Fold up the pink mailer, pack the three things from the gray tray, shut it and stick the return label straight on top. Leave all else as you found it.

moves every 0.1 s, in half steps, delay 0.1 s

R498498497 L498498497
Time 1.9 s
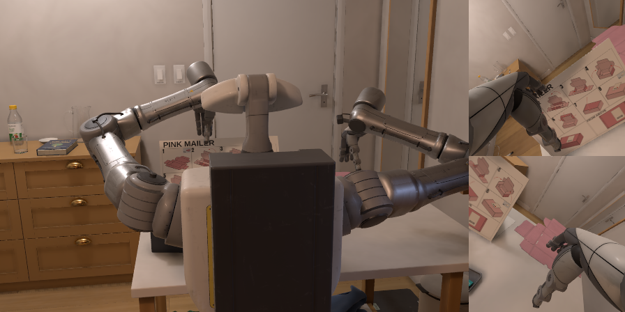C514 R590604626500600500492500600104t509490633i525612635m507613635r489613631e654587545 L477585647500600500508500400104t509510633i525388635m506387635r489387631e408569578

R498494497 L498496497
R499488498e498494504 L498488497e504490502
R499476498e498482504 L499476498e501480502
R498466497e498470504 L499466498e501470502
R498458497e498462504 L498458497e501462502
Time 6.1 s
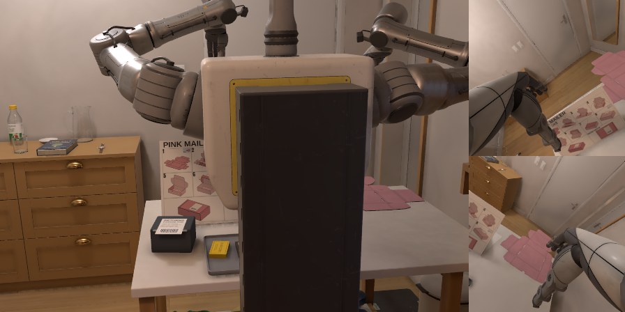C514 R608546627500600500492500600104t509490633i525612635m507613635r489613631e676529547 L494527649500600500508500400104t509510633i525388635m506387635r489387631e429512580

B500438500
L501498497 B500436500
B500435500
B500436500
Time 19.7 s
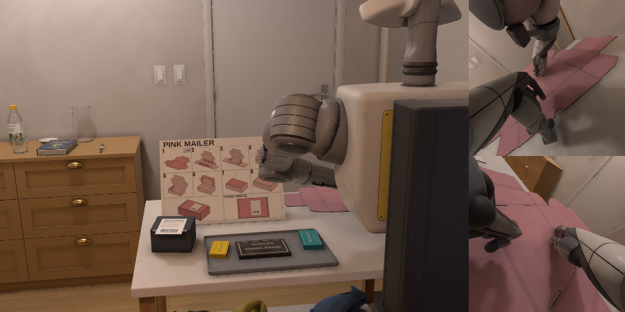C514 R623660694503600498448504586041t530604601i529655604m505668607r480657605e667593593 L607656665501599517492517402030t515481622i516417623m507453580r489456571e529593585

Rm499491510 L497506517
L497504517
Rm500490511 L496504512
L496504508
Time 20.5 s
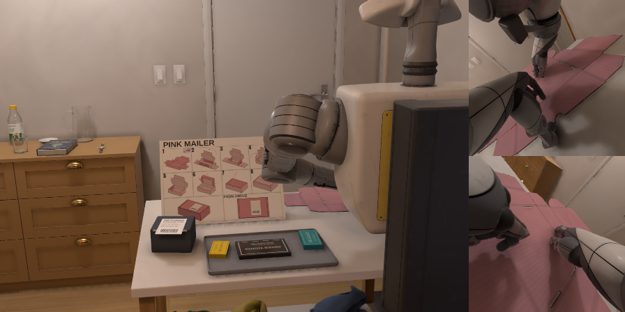C514 R623660694504600497449504586041t530604601i529655604m504668607r480657605e666593593 L607656667502598518492518402035t514486622i516417623m507453580r489456571e530593585

Rm502487513 L496498501507500500500t502489500
Rm502487513 L497498502507500500500t502489499
Rm502486514 L498496501507500500500t502489499
Rm503486514 L498494501509500499500t502488499
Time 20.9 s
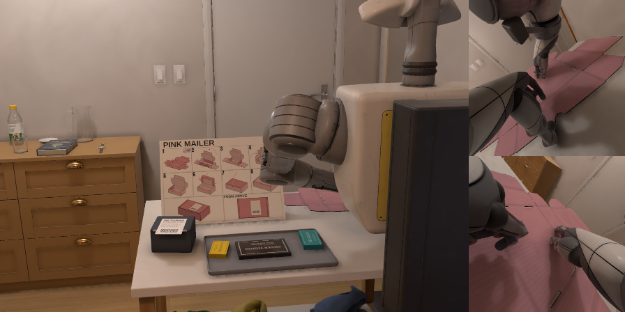C514 R623660694503600497449504586040t530604601i529655604m503667608r480657605e666593593 L607655667502597522492522403033t514485623i516417623m507453580r489456571e529594585

Rm503486514 L498494501509500499500t502488498
Rm503485515 L498494501509500499500t502489498
Rm504485515 L498492501509500499500t502489498
L497492499509500499500t502489498
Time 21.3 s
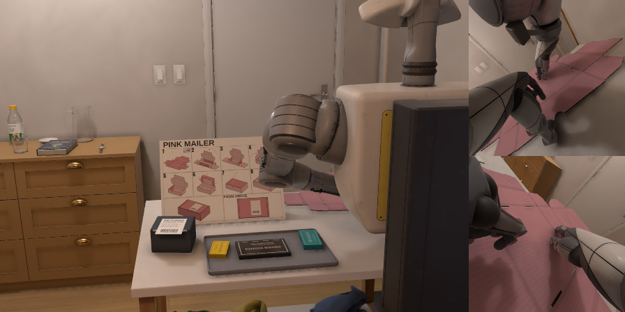C514 R623660694503600498449504586040t530604601i529655604m503667609r480657605e667593593 L607655667503596528492528404031t514482623i516417623m507453580r489456571e528596584

Rm504485515 L497492499510500500500t502489498
Rm504485515 L497492502512500499500t502489498
Rm505485515 L497490502512500499500
Rm505484515 L497490502512500499500
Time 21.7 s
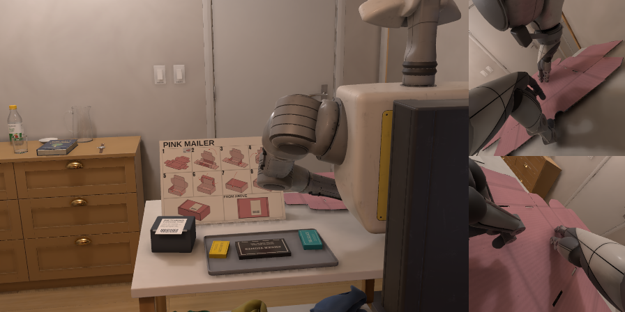C514 R623660694503600498449504586040t530604601i529655604m503667609r480657605e667593593 L607654667503594534492534406029t515480622i516417623m507453580r489456571e527597583

L498490501513500498500e497500499
Rm505484515 L498488501513500498500e497500499
L498484504513500498500
L497480507513500498500t501492499
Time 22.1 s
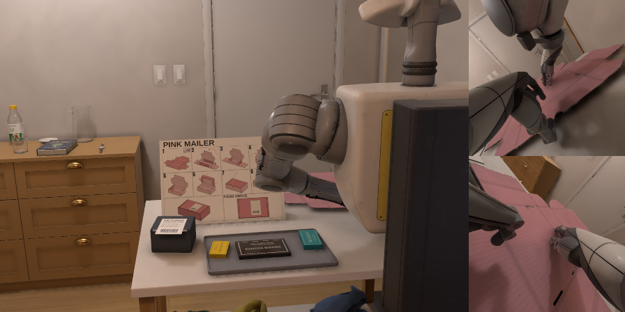C514 R623660694503600498449503586040t530604601i529655604m504666610r480657605e667593593 L607651667504591542492542410029t515480622i516417623m507453580r489456571e526598582

L497472514512500499500
L499464523504500499500
Rm505485514 L497466531493500500500t500497500
L498472533484500501500t499506501
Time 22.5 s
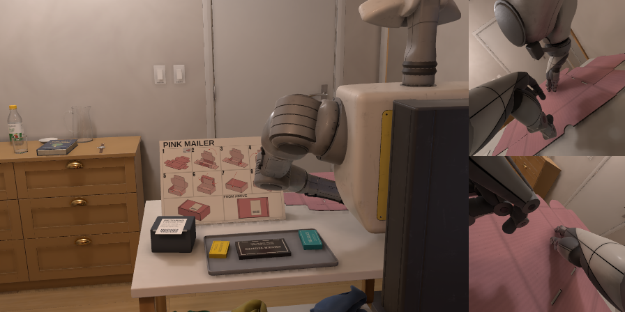C514 R623660694503600498449503586039t530604601i529655604m505665610r480657605e667593593 L607646670504589545493545411022t516473621i516417623m507453580r489456571e525597583

L498476536479502502500t499507501
L499482537477502501500t499506501e526454524
L496488544477504501500
Rm504485514 L493496551479504502500
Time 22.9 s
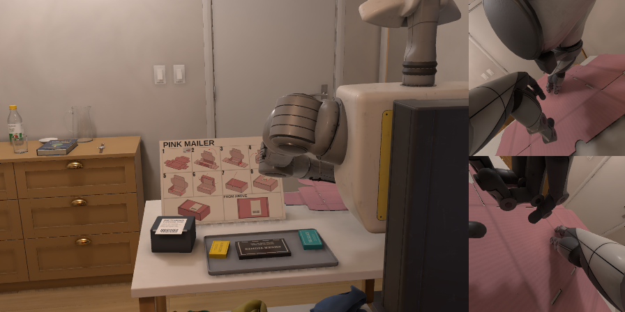C514 R623660694503600498449503586039t530604601i529655604m505665610r480657605e667593593 L606643679503596529490529405029t515480622i516417623m507453580r489456571e530587588

L481504554488504501500
L471510554496506501500
L460514547503506501500
L458512534506504498500
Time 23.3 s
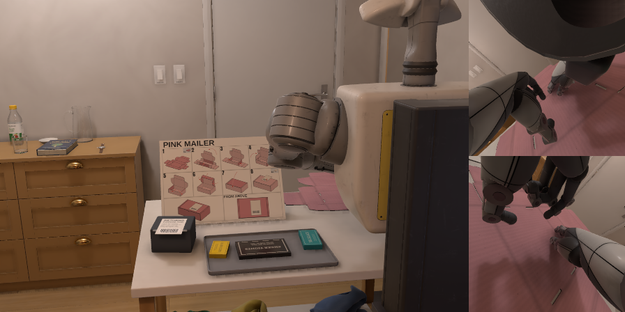C514 R623660694503600498449503586039t530604601i529655604m505665610r480657605e667593593 L601645690504597524487524404030t515481622i516417623m507453580r489456571e536584590

L484498509504500499500
L516480484500498500500e507490503
R499512488 L537462465498496501500e506480508
Rm503486513 L533452460e494478509
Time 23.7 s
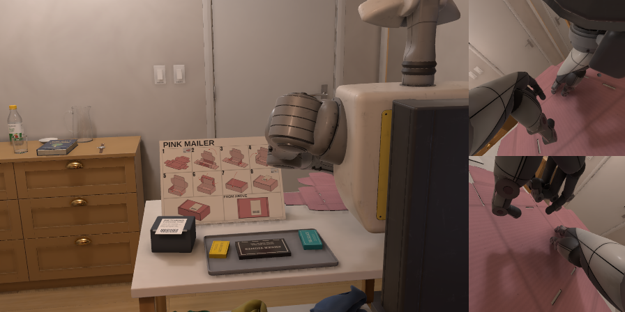C514 R623660694503600498449503586040t530604601i529655604m505665610r480657605e667593593 L603642689504597525487525404030t514481622i516417623m507453580r489456571e534582590

L522454465500496500500
L514464474
L506480484
hold
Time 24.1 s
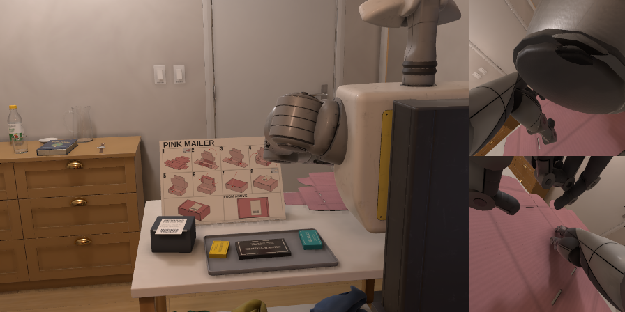C514 R623660694503600498449503586039t530604601i529655604m504665610r480657605e667593593 L606635683503597525489525404030t514481622i516417623m507453580r489456571e532580591

hold
hold
R500520490m504486513
R500526490
R499526488
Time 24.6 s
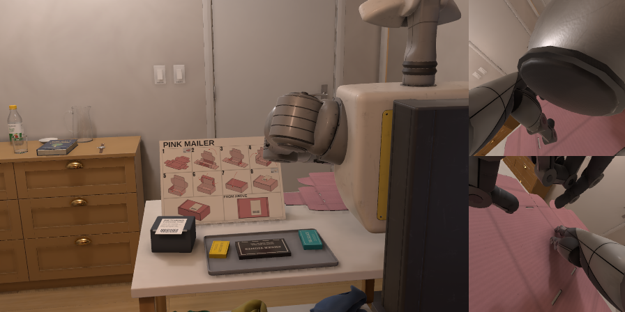C514 R623660694503600499449503586040t530604601i529655604m505666610r480657605e667593593 L606635683503597525489525404030t514481622i516417623m507453580r489456571e532580591

hold
hold
Rm504484516
L498502497
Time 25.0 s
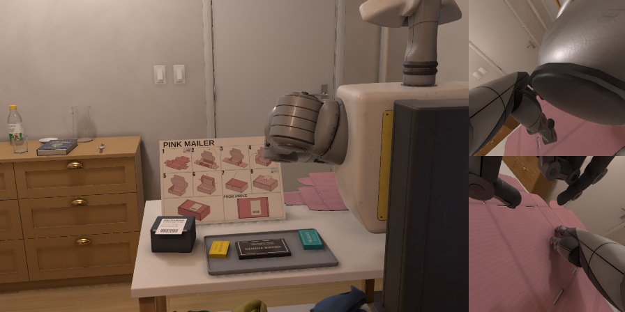C514 R623661694502600500449501586040t530604601i529655604m505667609r480657605e667594592 L607634683503597525489525404030t514481622i516417623m507453580r489456571e532580591

L494516480497500499500
L490536461496498501500
Rm504483516 L486556444493498500500
L488566433491500501500e475536485
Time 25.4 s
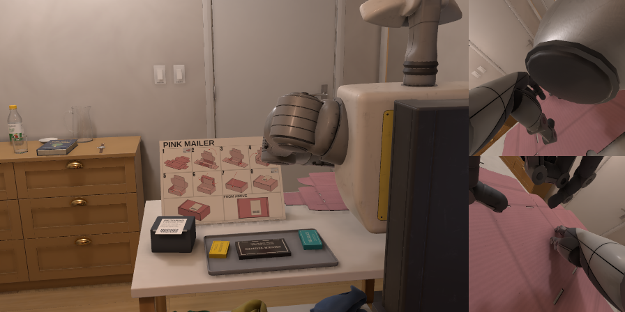C514 R623661694502600501449500586040t530604601i529655604m505667609r480657605e667594592 L605639678503597523490523403030t514481622i516417623m507453580r489456571e528584589

L491568438491500501500e481534484
L499562452494500502500e497532485
Rm503483516 L501552477
L501542497
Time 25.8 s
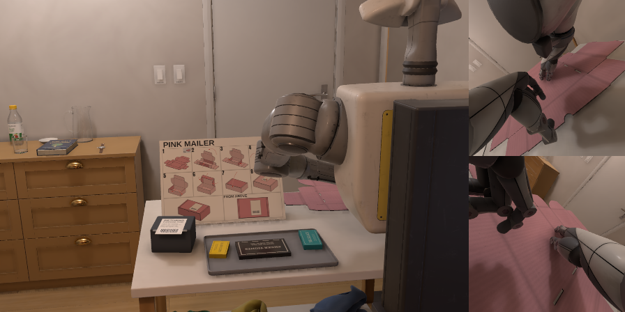C514 R623661694502600501449500586040t530604601i529655604m505666609r480657605e667594592 L604651667502598519490519402030t514481622i516417623m507453580r489456571e526589587

L498522511
L499510516
L498504518
Rm504482516 L496504519
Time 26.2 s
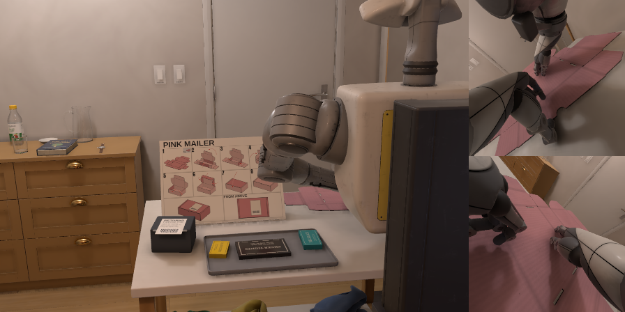C514 R623661694502600501449500586040t530604601i529655604m504666609r480657605e667594592 L605656668502598518490518402031t514483622i516417623m507453580r489456571e529592586

Rm504482517
Lt501494501
L495504506t501492501
L495502506504500499500t501490501
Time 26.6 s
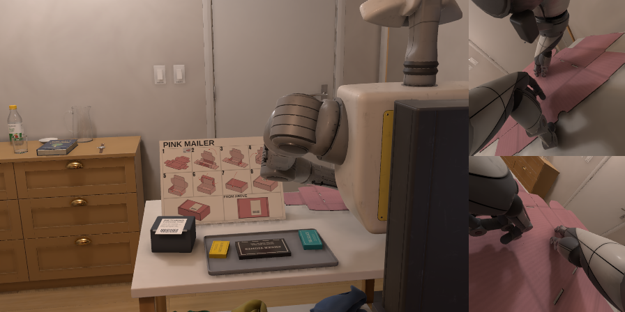C514 R623661694502600500449500586040t530604601i529655604m504667609r480657605e667594593 L605656670502598517490517402036t514487622i516417623m507453580r489456571e530592586

Rm504481518 L495500506507500500500t502489500
L493500505509500499500t502488500
L495500503t502487499
L497498502507500500500t502487499
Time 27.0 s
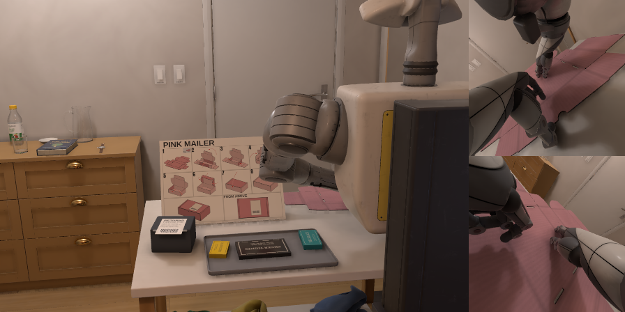C514 R623661694502600500449501586040t530604601i529655604m504667609r480657605e667594593 L605655670503598521490521403035t514486623i516417623m507453580r489456571e528593585

Rm505481518 L498496504509500499500t502486498
L498496504509500499500t502486498
Rm505479519 L498494504509500499500t503485498
L498494504509500499500t503485497
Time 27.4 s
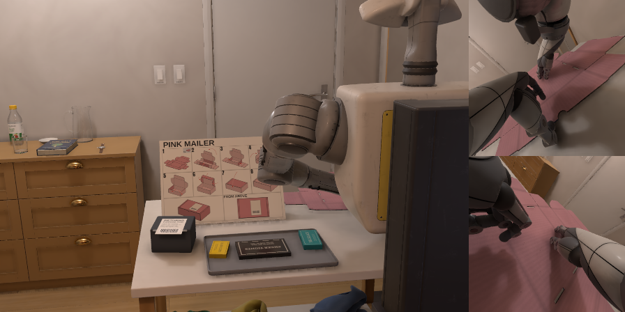C514 R623661694502600500449501586041t530604601i529655604m504668608r480657605e667594593 L605655670503597525490525404033t514485623i516417623m507453580r489456571e528594585

Rm506478519 L498492504509500499500t503485497
L498492504509500499500t503484497
Rm506477519 L498492504512500499500t503484497e497500499
Rm506477520 L498492504512500499500t503483497
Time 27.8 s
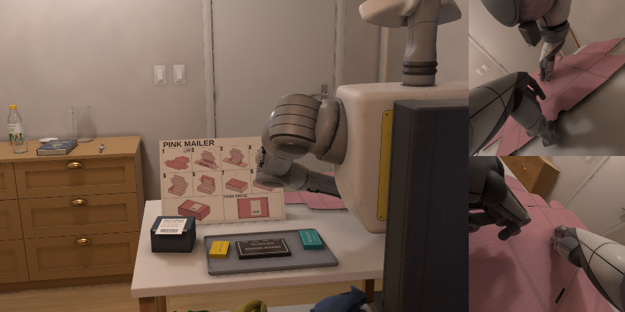C514 R623661694502600500449501586040t530604601i529655604m504667608r480657605e666594593 L605654669504595530491530405033t514484622i516417623m507453580r489456571e526595584

L498492504512500499500
Rm507477520 L498492504513500498500t503483497
L498490504513500498500t503483497
Rm507477521 L497486507513500498500
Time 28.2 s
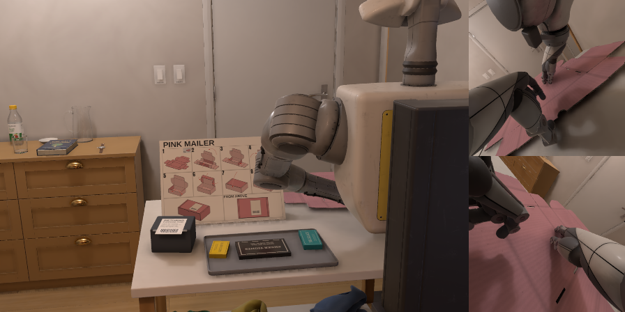C514 R623661694502600500450501586040t531605601i529655604m504667608r480657605e666594593 L604652669504592538491539408032t514483622i516417623m507453580r489456571e525597583

Rm507476521 L498484508515500497500t503484497
L498480511515500497500
Rm507475522 L496472519509500499500
L497464531501500502500t502486498
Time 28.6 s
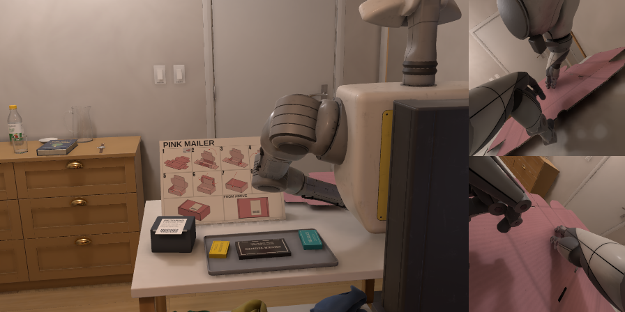C514 R623661694502600500450501586039t531605600i529655604m504667608r480657605e666594593 L604648670505589546491546412024t516475621i516417623m507453580r489456571e524597583

Rm507474522 L499468537491500501500t500498500
L499472534482500502500t498510502
L498478536477502501500t498511502e524452527
L498482540475504503500t499508502e531448527
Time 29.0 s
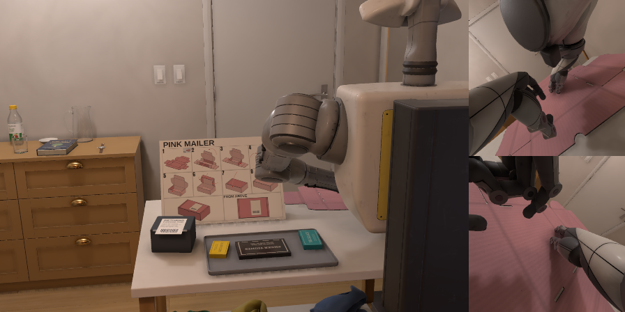C514 R623661695502600501449500586040t530605601i529655604m505666609r480657605e667594593 L604644677504593538491538408024t516475621i516417623m507453580r489456571e526592585

L495492549478504503500e542456519
Rm505474522 L492500556484504501500e552470513
L480506555494506499500t500501500e538486506
L473506543502506499500
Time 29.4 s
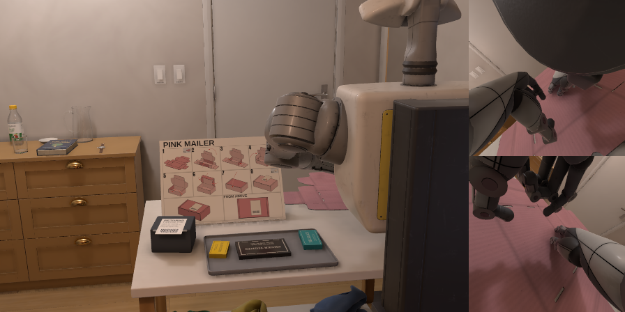C514 R623661695502600500450500586040t530605601i529655604m505666609r480657605e667594593 L603643687504597524487524404029t515481622i516417623m507453580r489456571e533583590

Rm505474522 L487486513503502501500
L511462485500498500500
Rm505474522 L520450469498496501500
L516456470498496501500
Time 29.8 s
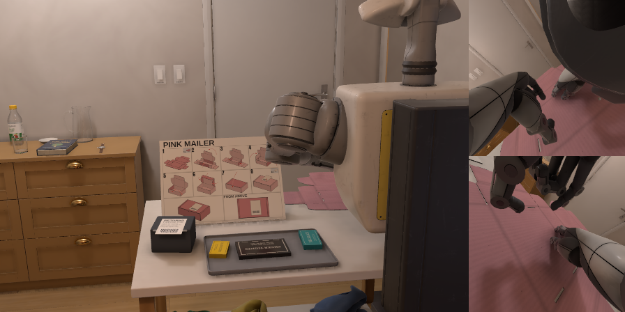C514 R623661695502600501449500586040t530605601i529655604m505666610r480657605e667594592 L603639689504597525486525404030t514481622i516417623m507453580r489456571e534581591

Rm505473522 L508474480500498500500
Rm505474521
hold
Rm505473521 L499500498
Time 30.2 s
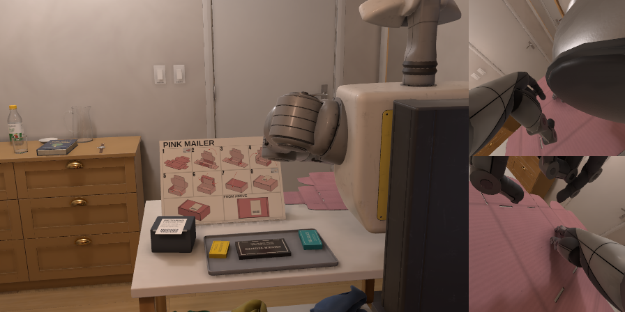C514 R623661695502600501449500586039t530605601i529655604m505666610r480657605e667594593 L604635686504597525488525404030t514481622i516417623m507453580r489456571e531579591

L499502496
L498518479498498501500
L498538458496498501500e488518493
Rm505474521 L496556435493498500500
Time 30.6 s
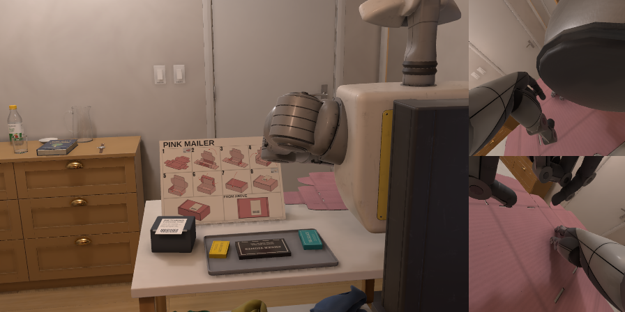C514 R623661695502600501449500586039t530605601i529655604m505665610r480657605e667594593 L604637683503597524488524404030t514481622i516417623m507453580r489456571e531580591

L495566426491498501500
L497570436491498501500
L499564457
L500552483496500501500
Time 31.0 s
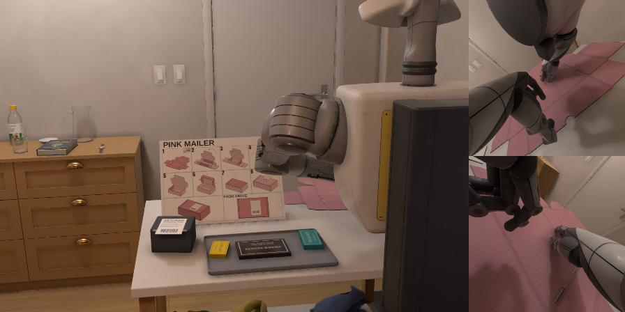C514 R623661695502600501449500586039t530605601i529655604m504665610r480657605e667594593 L604650670502598519489519402030t514481622i516417623m507453580r489456571e526587588

L499538498e515514494
L499518503e512502499
Rm506475521
hold
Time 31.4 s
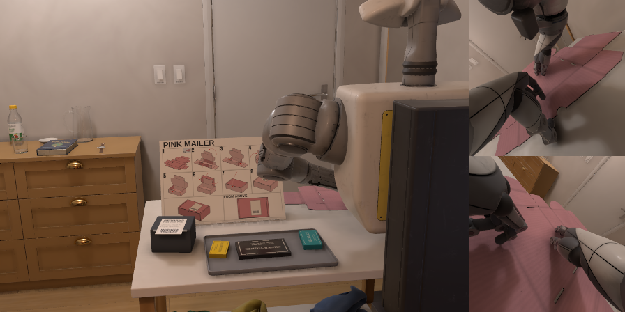C514 R623661695502600501449500586039t530605601i529655604m505665610r480657605e667594593 L604656669502598517489518402030t515481622i516417623m507453580r489456571e528591586

hold
L499504506
L499504513
L500504517t500500501
L497504517
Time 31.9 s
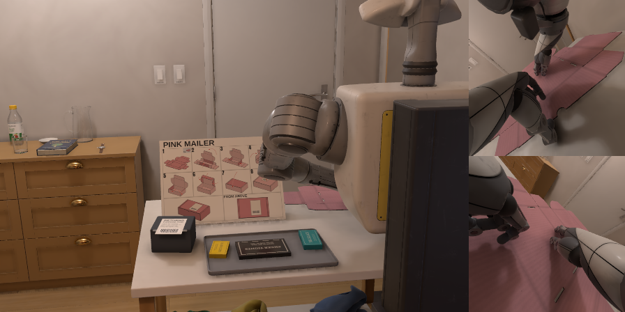C514 R623661694502600501449500586040t530605601i529655604m505666610r480657605e667594593 L604657670502599517489517402031t514482621i516417623m507453580r489456571e529591586

L496504512
Lt501493501
L495504506504500499500t501491501
L495502503507500500500t502490501
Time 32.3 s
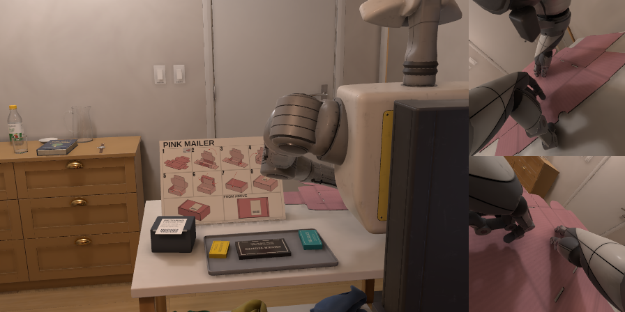C514 R623661694502600500449501586040t530605601i529655604m505666609r480657605e666594593 L605656671502599517489517402036t513488622i516417623m507453580r489456571e530590587

Rm505474522 L495502503507500500500t502488501
L493502505507500500500t502487500
Rm505473522 L493500505507500500500t502486500
L495500506507500500500t502485499
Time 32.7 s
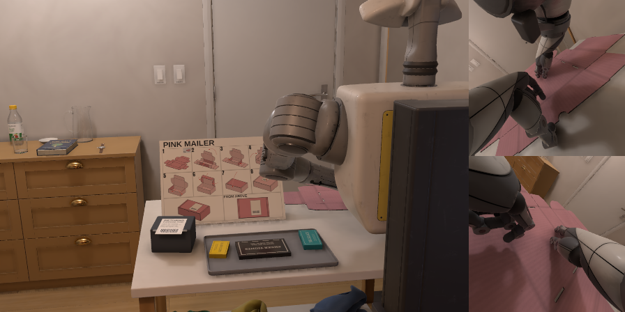C514 R623661694502600500449501586040t530605601i529655604m505666610r480657605e666594593 L605655671503598520489520403035t513487623i516417623m507453580r489456571e529591586

L495498506509500499500t503485498
L495498506509500499500t503484498
Rm506473522 L496496505509500499500t503483497
L496494505509500499500t503482497
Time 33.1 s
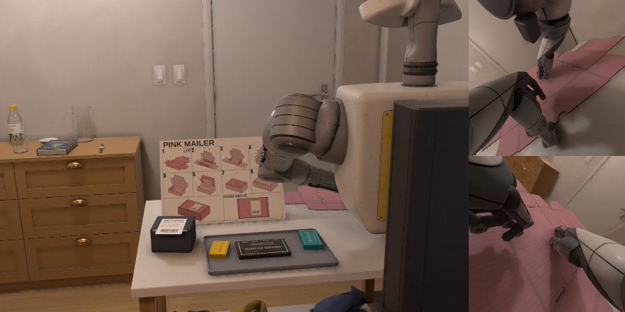C514 R623661695502600500449500586040t530605601i529655604m504666610r480657605e666594593 L604655671503597524490524403035t514486623i516417623m507453580r489456571e528592586

L496494505510502500500t503481497
L496494505510502500500t503481496
L498492504511500498500
L499490506512500497500
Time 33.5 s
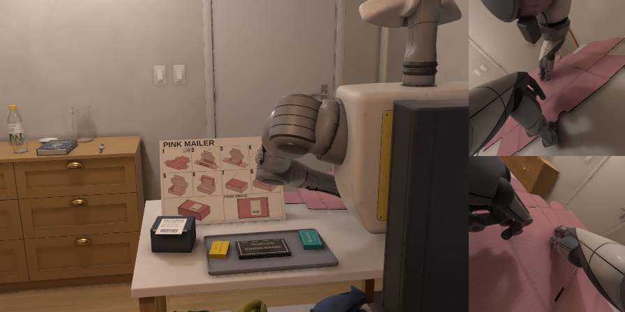C514 R623661695502600500449501586040t530604601i529655604m504666610r480657605e666594593 L604654671503596529489529405034t514485623i516417623m507453580r489456571e527594585

L499490506513500498500t503482496
L499492506513500498500
L497490507513500498500t503483497
Rm507473521 L497488507513500498500t503484497e499502498
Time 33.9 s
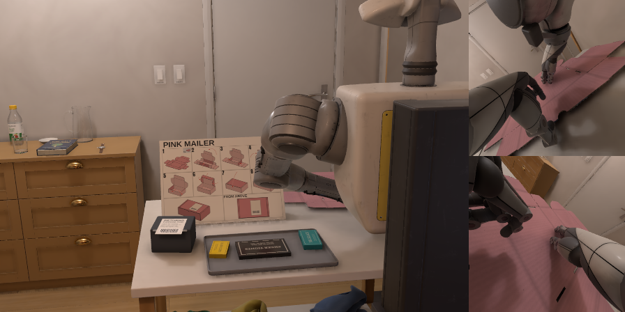C514 R623661695502600500450501586040t530604601i529655604m504666610r480657605e666594593 L604653670504593536490536407033t514484622i516417623m507453580r489456571e525596583

L498484508516500499500e497500499
L498480511516500499500
L498472518512500499500t503485498
L498468526
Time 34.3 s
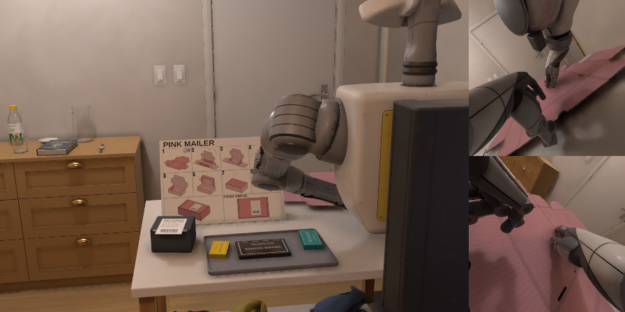C514 R623661695502600500450501586039t530605601i529655604m505665610r480657605e666594593 L604649671505589545490546412027t515478621i516417623m507453580r489456571e524596583

L500478514t499504502
L498490504502500499500t498510502
Rm505474521 Lt498510502
hold
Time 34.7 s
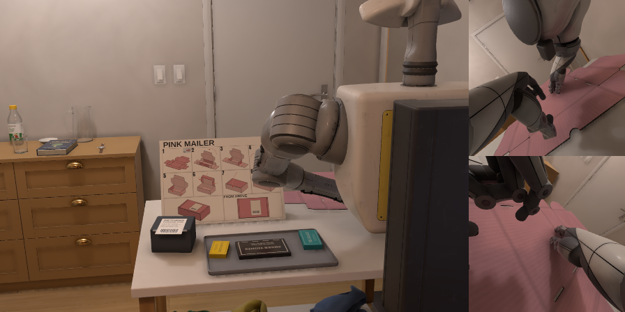C514 R623661695501600501449500586039t530605601i529655604m506665611r480657605e667594593 L604646674505588547490547412024t515476621i516417623m507453580r489456571e524595584

Rm505475521
hold
R501516484m505475521 L499494498
R500504486e466468514 L499482498e503480501
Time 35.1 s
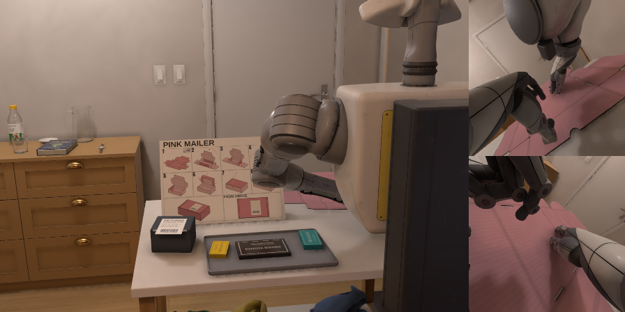C514 R623661695502600501449500586039t530605601i529655604m505665610r480657605e667594593 L604646674505588547491547412029t515481622i516417623m507453580r489456571e524595584

R501486487e466450514 L499464498e503462501
R501466487m504476519e469440514 L499448498e503452501
R501456487m501479515e475442513 L498446497e501454502
R499454491m501486509e476444511 L499448498e503454501
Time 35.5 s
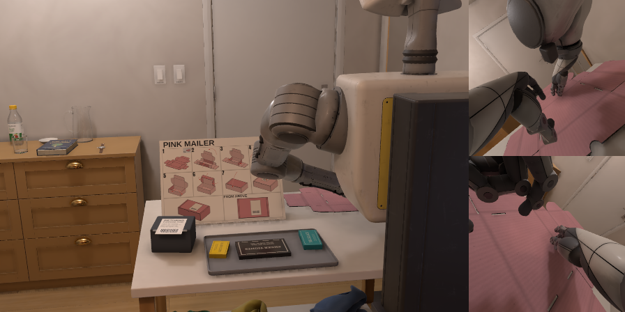C514 R623655694503600497449504586030t530605601i529655604m510648626r480657605e667588593 L604638674506588547491547412029t515481622i516417623m507453580r489456571e523589584

R498454494m498502499e477448509 L499454498e504456499
R498464494m496518487e476452507 L498466497e508462497
R499480496m495521484e477468506 L499482496e509474496
Rm497515487 Le508492497
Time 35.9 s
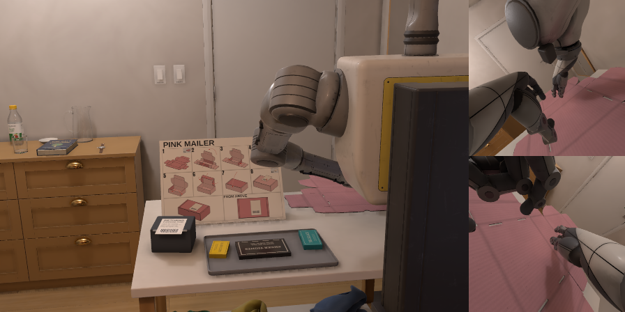C514 R623648693505600495449507586032t530604601i529655604m507651624r480657605e665578594 L604630674505588547491547412029t515481622i516417623m507453580r489456571e523580584

Rm498510491
Rm499506494
Rm500503496 L499496498
R498492494 L495494496
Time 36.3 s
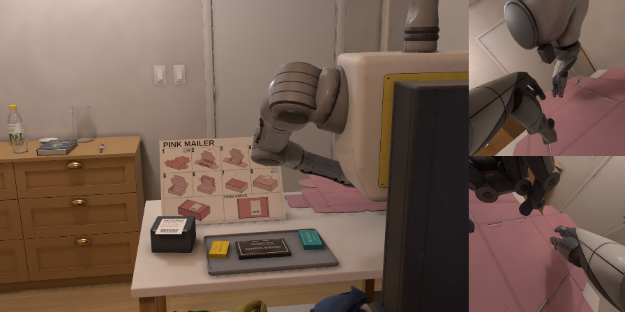C514 R623648693505600494449507585039t530604601i529655604m504665612r480657605e664576594 L604630674505588547491547412029t515481622i516417623m507453580r489456571e524579584

R498472494m500499500 L480482489497500499500
R500448493m500499500 L461466478493498500500
R501426477500496500500m500504495 L438448470488498501500
R499414457501490502500 L426438463484498501500e417452506
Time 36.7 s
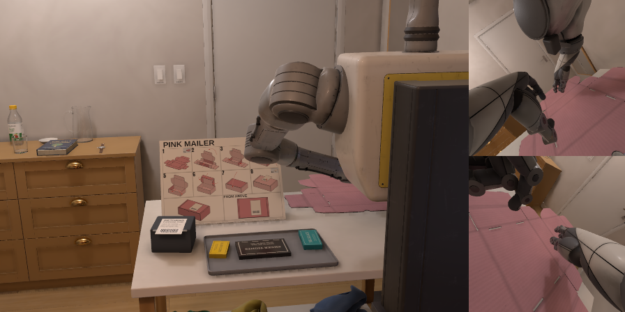C514 R623641693505600495449507585036t530604601i529655605m505659618r480657605e668575594 L599626672505590544491544411029t515481622i516417623m507453580r489456571e519577584

R502412436501486502500 L420432461482496502500e414442506
R504412425499482503500 L418430459482496502500e418440501
R507414418499480503500m500499500 L418430459482496502500e418442493
R505414419499480503500m500503496 L417432460482496502500e423440490
